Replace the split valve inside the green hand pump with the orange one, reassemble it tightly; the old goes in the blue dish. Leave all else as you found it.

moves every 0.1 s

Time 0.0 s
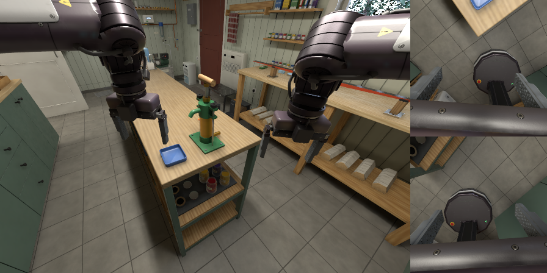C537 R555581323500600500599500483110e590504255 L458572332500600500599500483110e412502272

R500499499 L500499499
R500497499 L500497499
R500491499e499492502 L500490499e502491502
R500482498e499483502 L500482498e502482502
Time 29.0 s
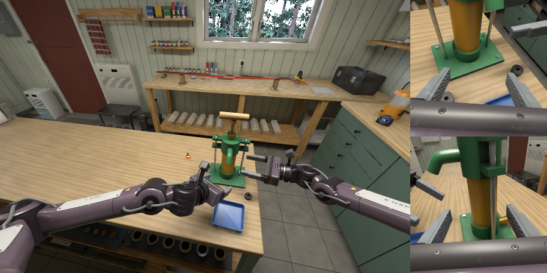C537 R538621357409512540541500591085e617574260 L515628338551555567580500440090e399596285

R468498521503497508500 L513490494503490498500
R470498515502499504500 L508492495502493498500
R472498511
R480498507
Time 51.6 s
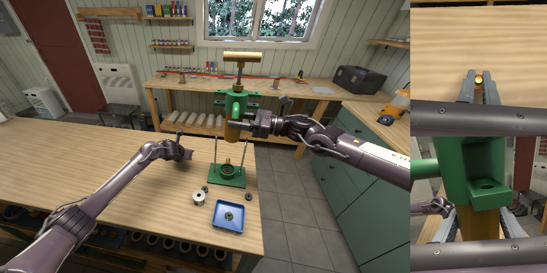C537 R522574365407505537537500593058e615559263 L478646396525570566593500464010e415607286

hold
hold
L498479495499500500500e501493507
L498462490498500501500
L503462483498499501500
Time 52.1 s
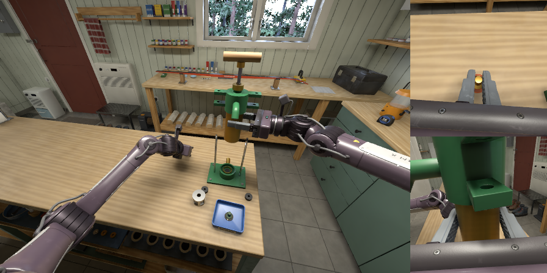C537 R522574365407505537537500593058e615559263 L478638394525571565593500464010e414605287

L511472475498499501500
L519483466498499501500
L525492459498499500500
L529496455498499501500
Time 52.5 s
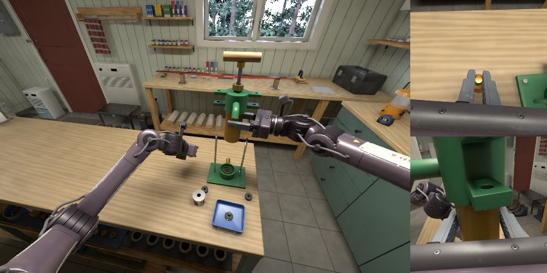C537 R522574365407505537537500593058e615559263 L485630381523574564594500466010e417608286

L532497455498499501500
L534498458498499501500e526510501
L537498460497499501500e533510503
L541498465e542509503
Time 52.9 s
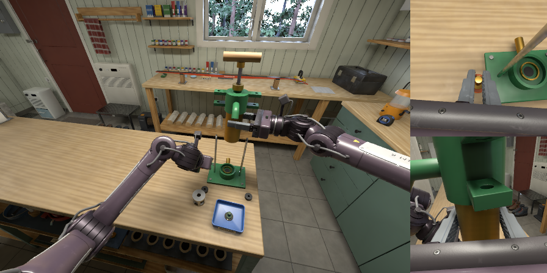C537 R522574365407505537537500593058e615559263 L500630363521576562595501467010e428614285

L544498470498499500500e551511499
L543499479497499501500e552510495
L540499489497499501500e541503497
L530499506e517490509
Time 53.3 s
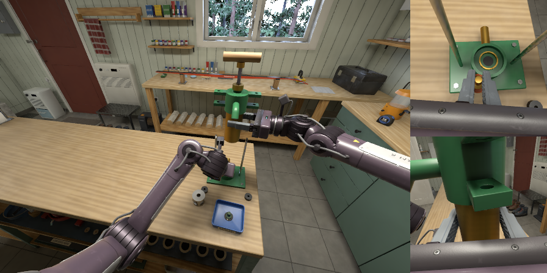C537 R522574365407505537537500593058e614559263 L519630355519579559595500469010e449618283

L519500521499500500500e500481522
L509503523499500500500e493479523
L503505518
L500502509
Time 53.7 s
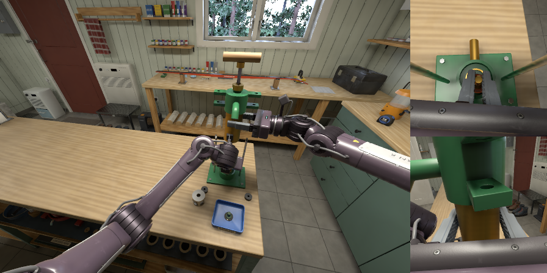C537 R522575365407505537537500593058e614559263 L526633364518580557595501469010e449611290

hold
hold
hold
L498499498
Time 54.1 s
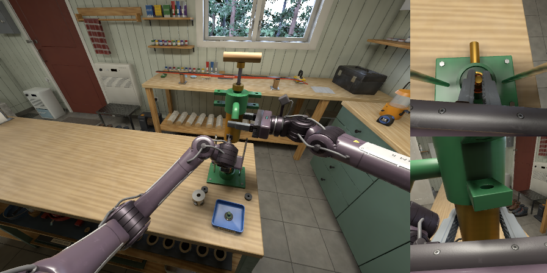C537 R522574365407505537537500593058e614559263 L526633365518580558595501469010e448611291

hold
L498502499
L498507498
L498508499500500499500
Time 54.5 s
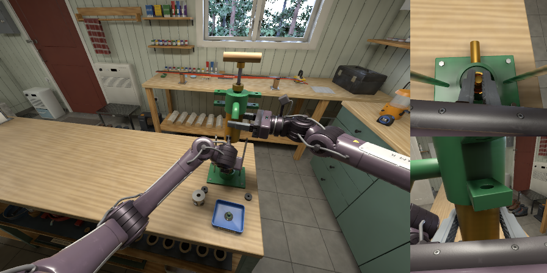C537 R522575365407505537537500593058e614559263 L526635365518580558595501469010e446611291

L499504502501500499500
L499499502505500498500
L499498498511500496500
L498500496511500496500
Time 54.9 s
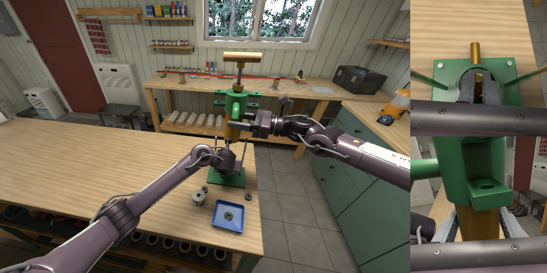C537 R522574365407505537537500593058e614559263 L526636366520574564595500470010e438609293

L497502496
L498502497501500500500
hold
hold
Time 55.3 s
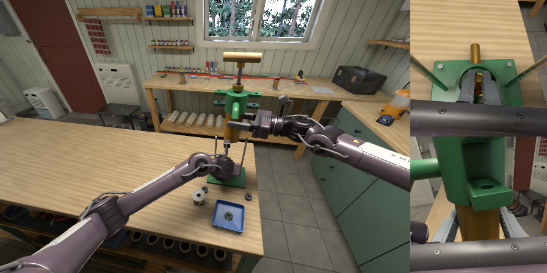C537 R522574365407505537537500593058e614559263 L526637366522570568595500470010e434607293

hold
L499502497499500500520
hold
hold
hold
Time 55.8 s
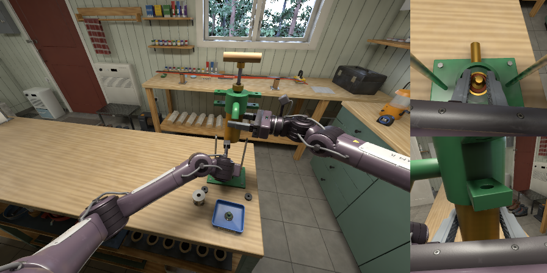C537 R522575365407505537537500593058e614559263 L526638365522571567595500470030e434607293

hold
hold
L498496497
L495486492500502500500
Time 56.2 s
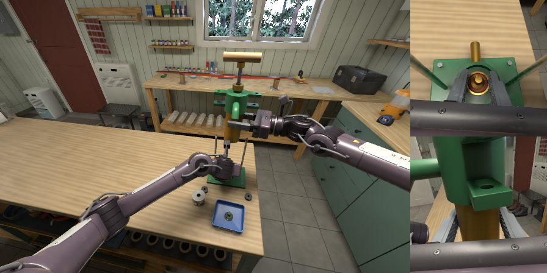C537 R522574365407505537537500593058e614559263 L525637365522571567595500470030e434608293

L491477485500505500532
L481481475500506500500e488510489
L470490467500507500500
L462496462501507500500
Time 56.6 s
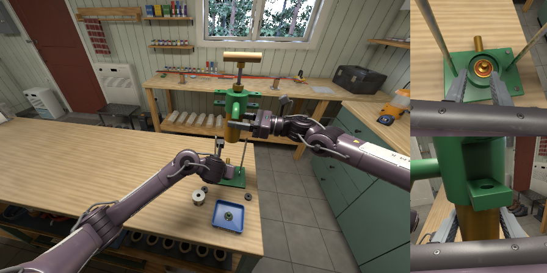C537 R522574365407505537537500593058e614559263 L518630356528571565592500461041e428613287

L460499460500507500500
L460499459500507500500
L461499459500508500500
L464501462500508501500
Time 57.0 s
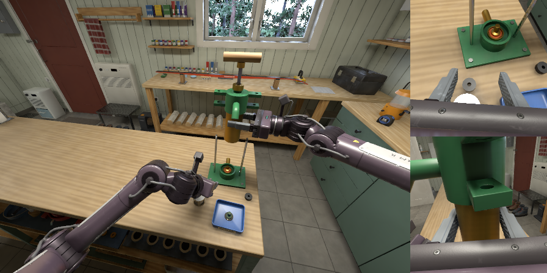C537 R522574365407505537537500593058e615559263 L501630339535570562587500451062e410615273

L468505467500507501500
L480512478499505500500
L491517490500504500500
L498512497
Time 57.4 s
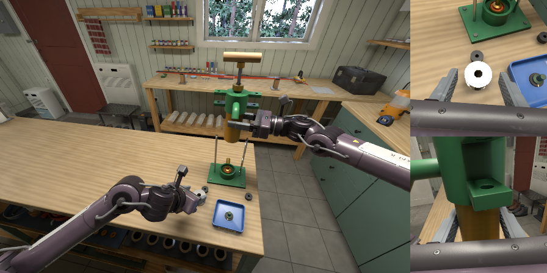C537 R522574365407505537537500593058e615559264 L492635330540571558582500443062e395610262

L500504498500501500500
hold
hold
hold
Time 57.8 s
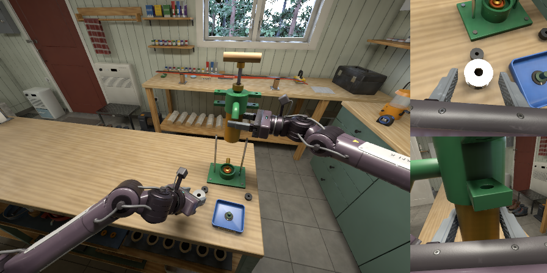C537 R522575365407505537537500593058e614559263 L492636330541571558582500443062e394609260

hold
L499499498
L499500498
hold
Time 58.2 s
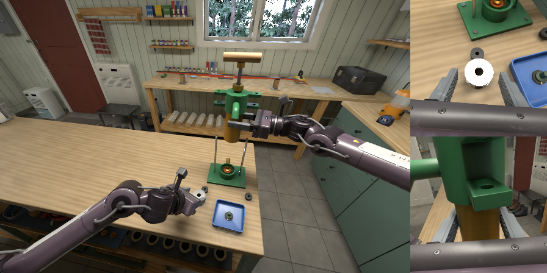C537 R522574365407505537537500593058e615559263 L492637330540571558582500443062e394609260

hold
hold
L504508503
L508517509
L507519509
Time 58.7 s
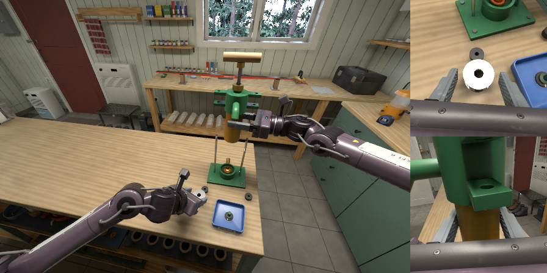C537 R522574365407505537537500593058e615559264 L493641332540571558582500443062e395611260

L505515506
L502508502
hold
hold
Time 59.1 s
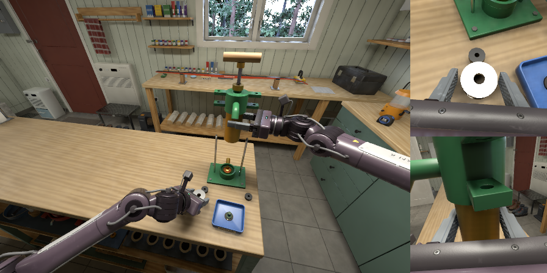C537 R522574365407505537537500593058e615559263 L495645334541571558582500443062e396612260

L499499498501500500460
L499499498501500500460
L500499498500500500460
hold
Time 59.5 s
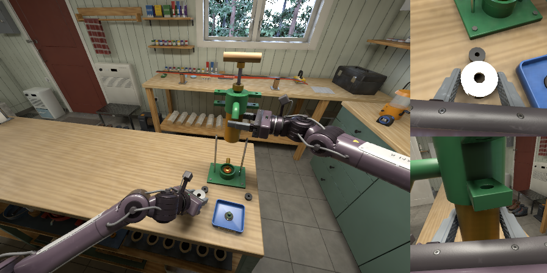C537 R522574365407505537537500593058e615559264 L495645334541571558582500443050e396612260

L499499498500499500460
L499499498500499500490
L499499498500500500490
L500499498500500500490
hold
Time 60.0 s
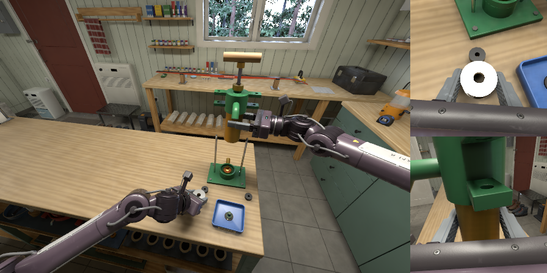C537 R522574365407505537537500593058e615559264 L495645334540571558582500443050e396612260

hold
hold
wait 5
L501480498499498500500e510504512
L502461499499496500500e525510524
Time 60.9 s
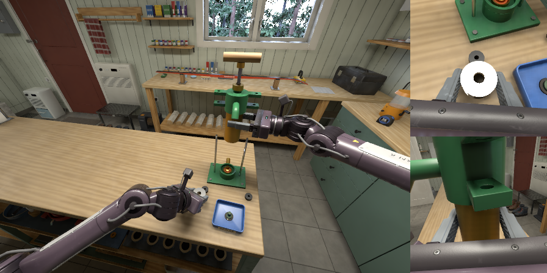C537 R522574365407505537537500593058e615559264 L495640334539571558584499445050e397612261

L505457501499494501500e539511537
L510463505498494502500e545499552
L523474513498494502500e540479562
L535487519498493501500e534463563
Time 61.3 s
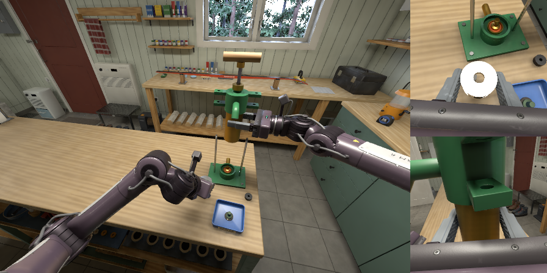C537 R522574365407505537537500593058e615559264 L503628339532574559588500453050e413611281

L541493523498493501500e537463553
L542495525498493501500e540466542
L537496530498493501500e538467532
L530496536499493501500e534474522
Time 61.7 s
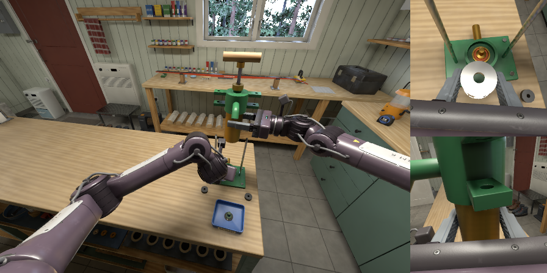C537 R522574365407505537537500593058e614559263 L520627352523577560593500463050e430595300

L521497538499494500500e528483513
L514500536498495500500
L507507524497497500500
L502513510497499500500
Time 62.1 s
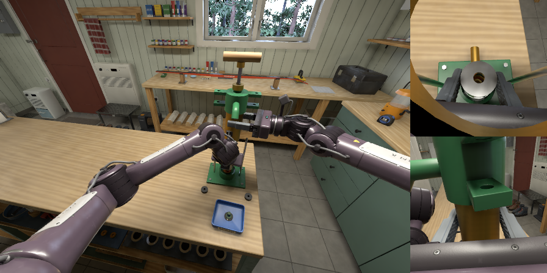C537 R522574364407505537537500593058e614559263 L526630366518579558595500469050e441589304

L499509502
hold
hold
hold
